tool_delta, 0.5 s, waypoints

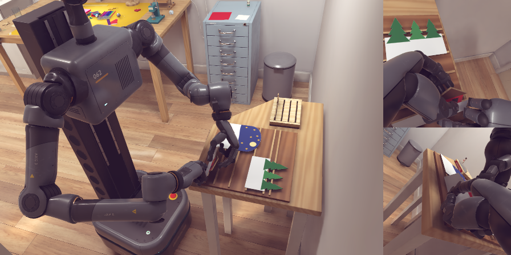R -66 802 636, 29 94 16, 59 -31 75, 0, tips 35 77 94, 30 110 120, 6 40 65, -13 37 59. L 1 731 666, -59 65 -48, -81 -49 33, 22, tips 17 -28 123, 25 -66 124, 6 -67 124, -13 -40 67. Base. Camera 805, -7 65 75, 99 11 0

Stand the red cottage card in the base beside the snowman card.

R499501501500499500500t502501501i500498501m500500500r500500500 L500500500501502501488t500493500i500506500m500507500r500500500 B500500500
